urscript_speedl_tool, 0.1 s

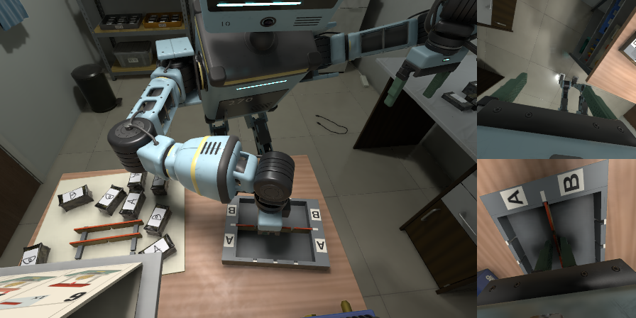R 65 558 261, 0 100 0, 6 0 100, 17. L 431 347 507, 0 100 0, -96 0 -29, 110. Base. Camera 595, 0 76 65, 100 0 0

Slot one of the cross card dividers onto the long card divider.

speedl(in_tool([0.062, -0.007, -0.156, 0.00, 0.01, -0.08]), a=5) # right
rq_move(216) # right
speedl(in_tool([0.000, 0.000, 0.000, 0.00, 0.00, 0.00]), a=5) # left
rq_move(0) # left
set_base([0.000, 0.000, 0.00])
